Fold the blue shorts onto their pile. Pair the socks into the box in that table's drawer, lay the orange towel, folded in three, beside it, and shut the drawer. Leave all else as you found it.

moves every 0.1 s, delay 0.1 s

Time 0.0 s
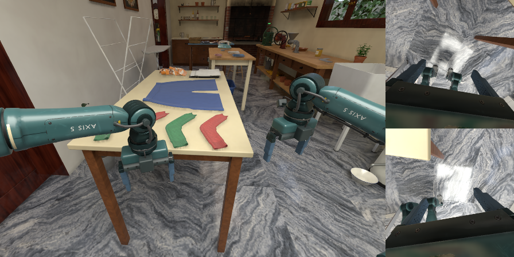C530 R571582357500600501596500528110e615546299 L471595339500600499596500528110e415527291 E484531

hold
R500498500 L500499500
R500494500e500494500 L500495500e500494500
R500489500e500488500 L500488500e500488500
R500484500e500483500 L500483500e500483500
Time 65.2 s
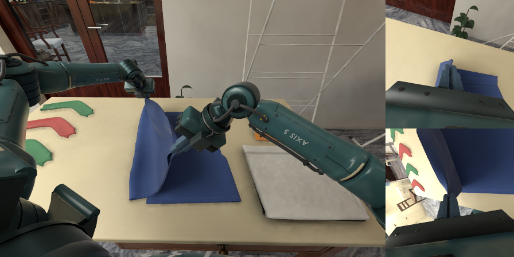C539 R491580330438578511578563500003e582558278 L452596429500578562600501499004e414533332 E529540

R522510493499500498500 L525500499499500505500
R520510494500500498500 L524501499499500505500
R520511494500500498500 L523500500500500505500
R520511495500500498500 L523500500500500505500
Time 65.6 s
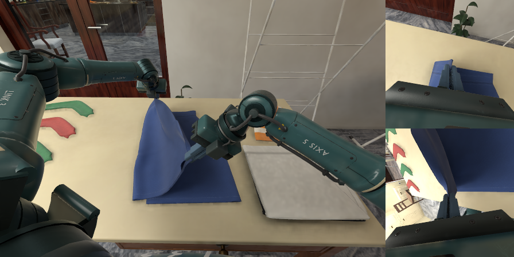C539 R500585327440579511580560499003e589560274 L463596428494579561600509499004e422532336 E529540

R519511495500500498500 L523500500499500505500
R518512496500500498500 L522501500499500506500
R518513496499500498500 L522502500500500506500
R518514496499500498500 L522504500500500505500
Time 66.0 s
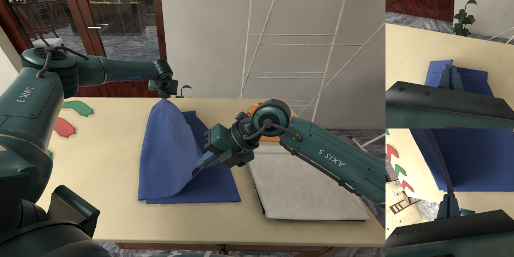C539 R508590325443581511582558499003e595562270 L472597428488579560599516499004e432532340 E529540

R518514496500500498500 L521506500500500505500
R517515496500500498500 L521509500500500505500
R516516497 L520511501500500505500
R516518497500500498500 L520513501499500505500
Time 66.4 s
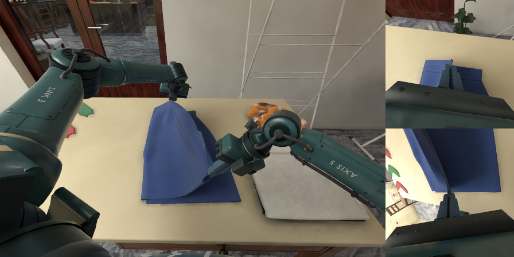C539 R515596324445583511583556499003e599564266 L481600428482578560597523499004e442534342 E529540

R516519497500500498500 L520515501499500505500
R515519497500500498500 L520516501500500505500
R515519498500500498500 L519517501500500505500
R513518498 L516516501500500504500
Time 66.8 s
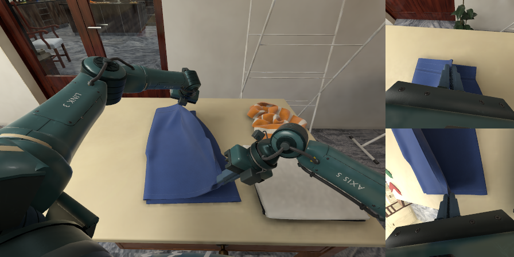C539 R522604323447584511584553499003e602567262 L490607428476577559595530499004e455539343 E529540

R510515499500500499500 L513514501500500504500
R507512499 L510511501
R505508499499500499500 L507508500500501502500
R503504500
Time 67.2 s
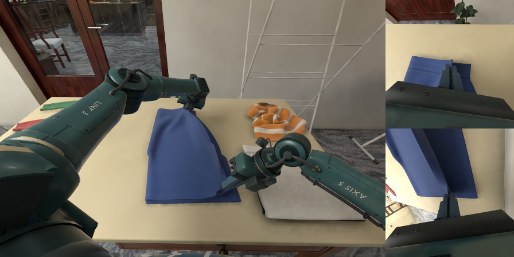C539 R525609323448584511585553499003e603569260 L494612428473576559594534499004e462543342 E529540

R501501500
hold
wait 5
R501502499 L501502500500499501500
R503506499 L502505499
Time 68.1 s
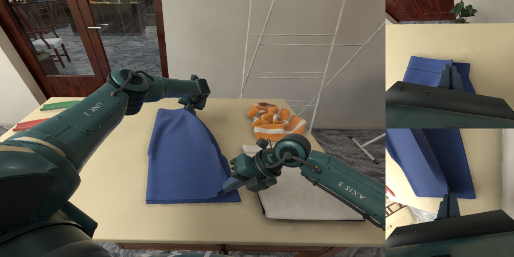C539 R526610323448585510585552498003e603569259 L494612428473576559594534498004e464544342 E529540

R504510498501499500500 L504508498500500502500
R505511497 L505509498500500502500
R504510497500500499500 L504508498500500502500
R503507498 L502506499500500502500
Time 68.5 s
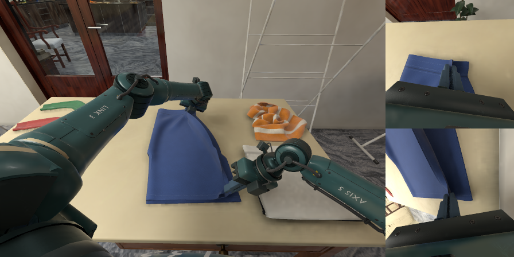C539 R527614322448585511585552500003e604571257 L496616427471576559593536499004e467547341 E529540

R501504499 L501503499
R501502500500500500500
hold
hold
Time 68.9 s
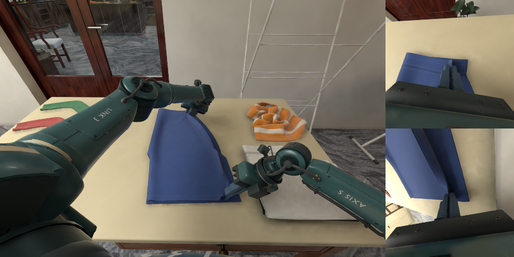C539 R528616322449585511586552499003e604571257 L496617427470575559593537499004e468547341 E529540

hold
R502499500500500500515 L502500501500500500513
R503498500500500500532 L503499501500499500530
R504498499 L504499500
R504499499 L504499499500500500500
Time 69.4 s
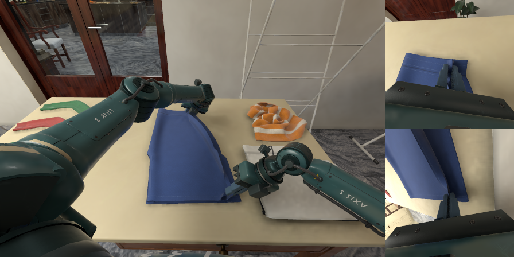C539 R528615322448585511585552499003e604571257 L497617427470575558593537500019e470548340 E529540

R503499500 L504499499
R503498500 L504498500
R506498500 L506499500
R509498500500500499500 L509499500500500499500
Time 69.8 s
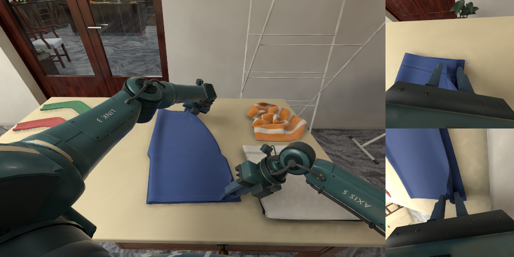C539 R530615321449585511586552499031e605570256 L499616427470575559593537500034e471548340 E529540

R512498500 L514498500
R515497500500500498500 L516497500500500498500
R516495500500500497500 L514495500500500498500
R514492500500500496505 L511492500500500497505
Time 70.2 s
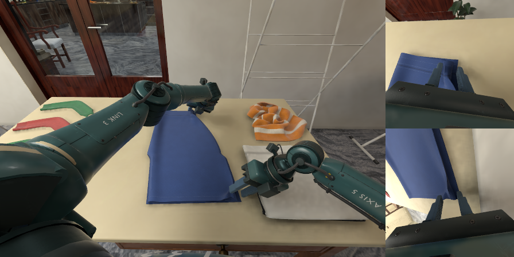C539 R536613321451586511587550499035e608568254 L504615427471576558594535500034e477549338 E529540

R510489501500500495500 L505489498499500496500
R507487501500500494508 L499487496498500494505
R505484501500500494500 L497484494498500493500
R504481501500500493504 L497483490497500493504
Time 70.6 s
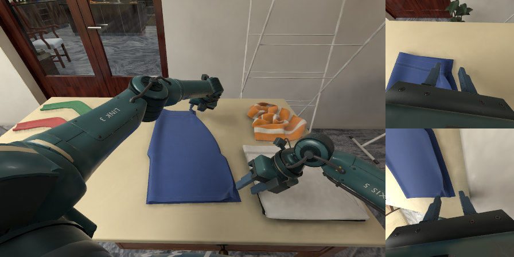C539 R540608322457590511590543499044e609564256 L506610426477579557596529499044e470543341 E529540

R504477502500500493500 L498479487497499494500
R503476503499500494500 L499477486498499494503
R503477503499500495500 L500478486498499494500
R502480502500500495504 L500481487498500495500e482482501
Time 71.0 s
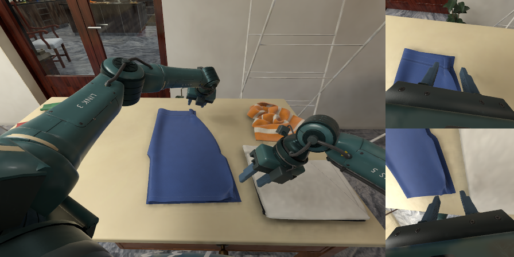C539 R541599322466593511594535499048e609556260 L505601420484582554598520499051e458535343 E529540

R501484501500500496500 L500485490498500497500
R500488501 L500488493499500497500
R500494501500500499500 L500494496
R500498501
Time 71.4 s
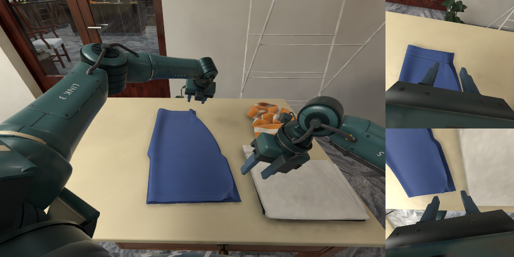C539 R542592323470595511595530499052e608553262 L505595417488584553599515499051e454530343 E529540

hold
hold
B500500501
B499500508
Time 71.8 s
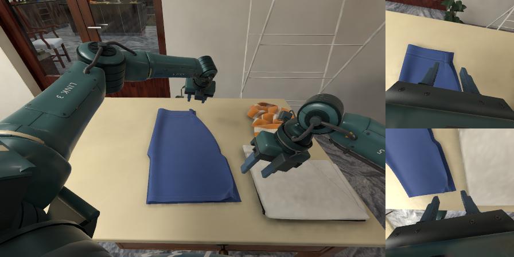C539 R542592323471595511595530499052e608553262 L505595416488584553599514499051e454530343 E529540

B499501521
B498502537
B497502551
B495502561
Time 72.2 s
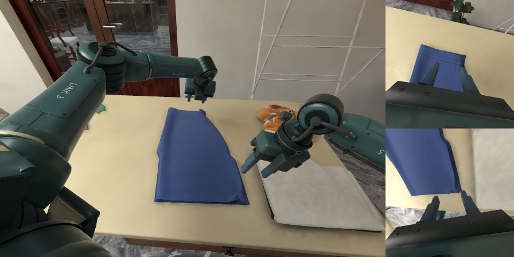C539 R542592323470595511595530499052e608553262 L505595416488584553599515499051e454530342 E529540

B495503568
B495503573
B495503573
B495502570
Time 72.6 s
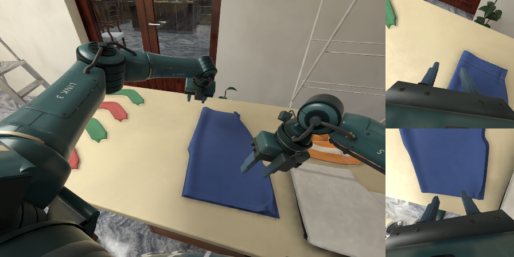C539 R542592323471595511595530499052e608553262 L505595416488584553599514499051e454530342 E529540

B496502562
B497502552
B498502539
B498501524
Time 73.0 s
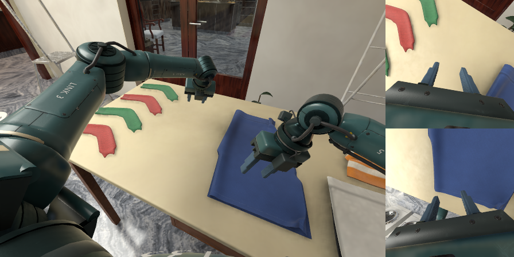C539 R542592323471595511596530499052e608553262 L505595416488584553599514499051e454530342 E529540

B499500510
hold
hold
hold
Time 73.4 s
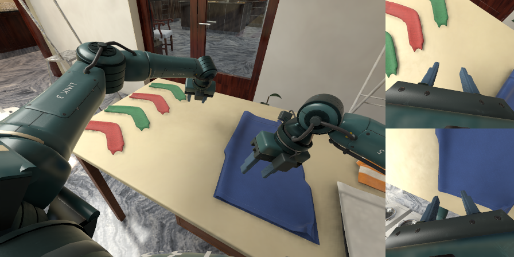C539 R542592323471595511595530499052e608553262 L505595416488584553599514499051e454530343 E529540

hold
E497500
E478500
E448500
E418500
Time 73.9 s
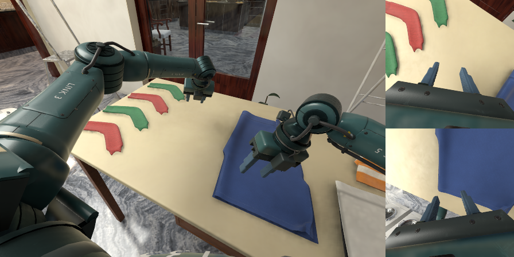C539 R538592325470595509595530503052e607553266 L498595416486584552599515503051e449530340 E526540

E403500
E409500
E436500
hold
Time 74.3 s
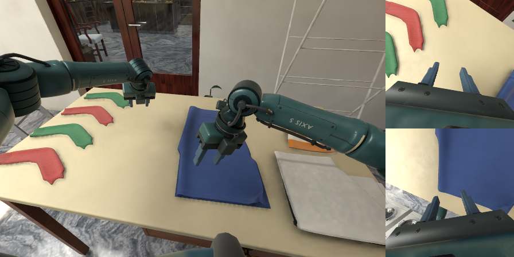C539 R505592332469595499589530534052e590553300 L437595405470584545592515536051e416530318 E507540

hold
hold
hold
hold
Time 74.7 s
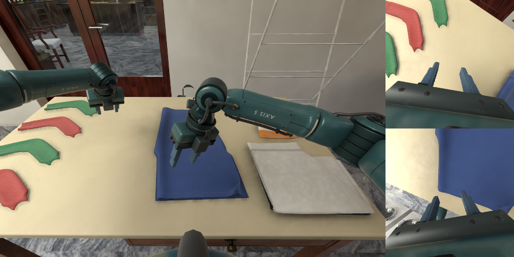C539 R493592332469595495584530545052e581553310 L417595396464584540587515547051e407530307 E500540

hold
R503500503499502500500 L502500499500499498500
R506500506499505500500 L505500497499497497503
R510500509498509500500 L508500495498496495500
R513500511497511500503 L510500494498494494504
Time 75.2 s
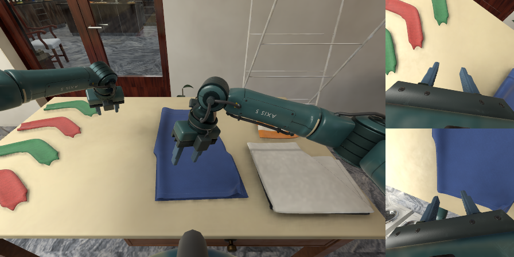C539 R496592334469595496587531538052e582553310 L419595395467586538586511550054e407530307 E500540

R517500514496514500500 L512500493497493492500
R519500516496516499500 L516500492497492490500
R520501517495518499500 L517500492497491490500
R519501517495518500503 L516500491497490490504
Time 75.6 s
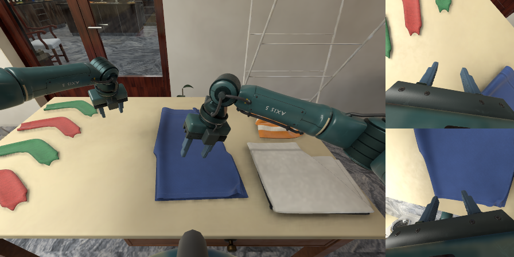C539 R503592341468595497594532515055e587552308 L425595392474592531581503559055e408530307 E500540

R518501517495518500500 L517500492497490489500
R517501516496517499500 L517500492496491489500
R516501516496517499500 L516500492496491490500
R516501516495518500504 L516500492497491490503
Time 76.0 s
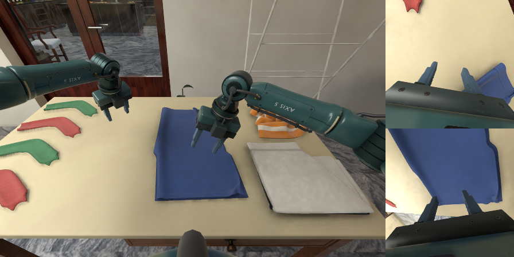C539 R511593347468595499594532488058e590552306 L432595388485596523571495570059e409531308 E500540

R514501515495518500500 L517500492497491489500
R513501514496517500500 L517501492497491489500
R513501515496517499500 L517501492497491490500
R512501514495518499503 L517500492496491490503
